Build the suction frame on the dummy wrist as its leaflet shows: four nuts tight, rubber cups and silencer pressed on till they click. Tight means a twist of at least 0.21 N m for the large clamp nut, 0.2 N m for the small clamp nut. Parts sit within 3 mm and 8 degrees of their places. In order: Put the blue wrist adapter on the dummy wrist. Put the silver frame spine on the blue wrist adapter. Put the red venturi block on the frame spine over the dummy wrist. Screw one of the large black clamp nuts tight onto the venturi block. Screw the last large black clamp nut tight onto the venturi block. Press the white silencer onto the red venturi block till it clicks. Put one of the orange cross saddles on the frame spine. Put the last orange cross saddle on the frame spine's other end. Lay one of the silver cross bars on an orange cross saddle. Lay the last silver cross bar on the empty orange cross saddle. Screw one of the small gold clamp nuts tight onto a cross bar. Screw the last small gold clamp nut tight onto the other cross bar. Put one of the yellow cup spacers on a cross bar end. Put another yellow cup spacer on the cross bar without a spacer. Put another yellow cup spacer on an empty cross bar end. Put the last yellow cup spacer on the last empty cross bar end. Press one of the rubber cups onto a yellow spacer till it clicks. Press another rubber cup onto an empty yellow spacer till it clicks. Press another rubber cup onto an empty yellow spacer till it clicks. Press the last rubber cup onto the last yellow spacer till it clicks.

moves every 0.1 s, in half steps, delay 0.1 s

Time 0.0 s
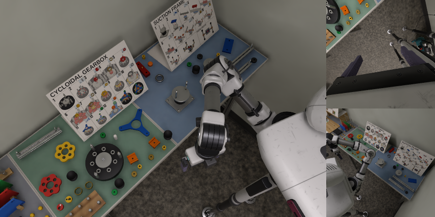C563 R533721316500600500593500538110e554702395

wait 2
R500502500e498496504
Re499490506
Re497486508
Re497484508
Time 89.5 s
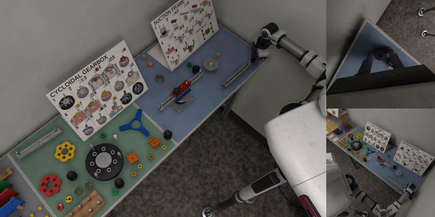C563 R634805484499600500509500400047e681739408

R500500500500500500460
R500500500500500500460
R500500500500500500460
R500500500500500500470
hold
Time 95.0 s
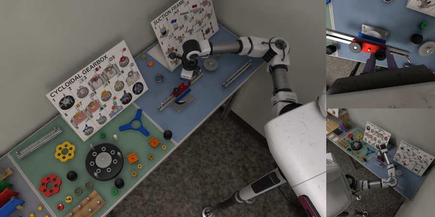C563 R533772429501600501530499595028e621724436

R500508500
hold
hold
R500504500500514500500
R500502500500536500500
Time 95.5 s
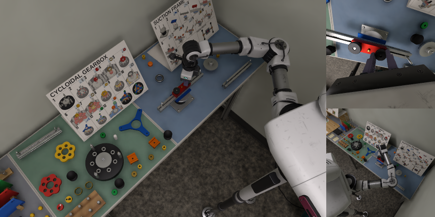C563 R533773429501600501533499594028e621724436

R500502500500568500500
R500502500500596502500e502500500
R500502500500612502500
R500502500500616502500
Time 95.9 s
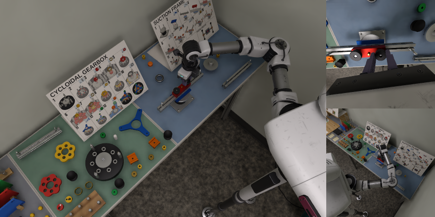C563 R533773429501600501575499567028e621723436

R500502500500616502500
R498502500500614502500
R498502500500614502500
R498502500502614502500e502496500
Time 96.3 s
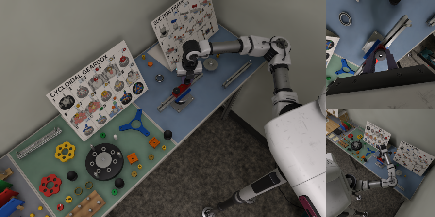C563 R533773429501600500600499491028e622721435

R498502500502614502500
R498502500502614502500
R498502500502614502500
R496502500502616502500
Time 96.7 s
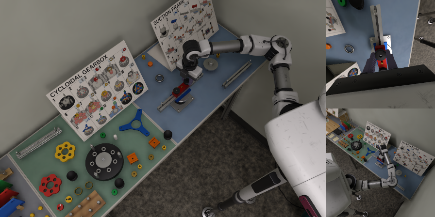C563 R533773429501600500553499415028e622719435

R496502500502616502500
R496502500502614500500
R496502500502614500500
R496502502504614500500
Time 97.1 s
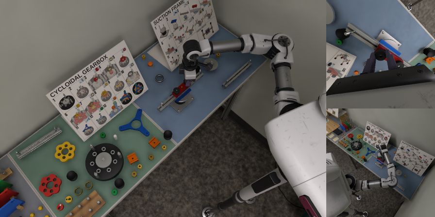C563 R533773429501600499484499401028e622716435

R496502502504614500500e498486498
R496502502504614500500
R496502502504614500500
R496502502504614500500
